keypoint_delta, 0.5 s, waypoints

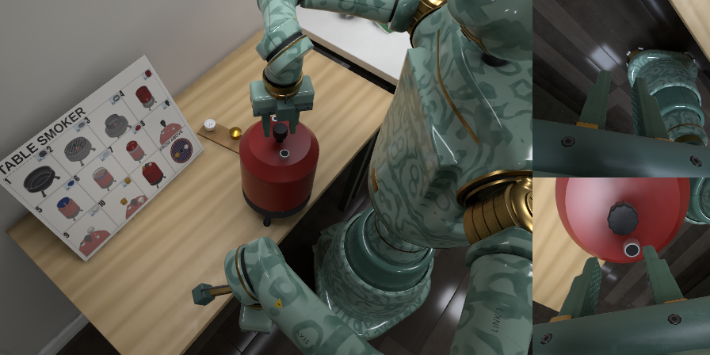R 32 658 510, 0 100 0, 99 0 16, 42. L -5 739 170, 1 100 -1, 10 1 100, 22. Base. Camera 1812, 1 86 51, 100 -1 0

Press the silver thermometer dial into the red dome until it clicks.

R437510579495499503505499497 B500500500
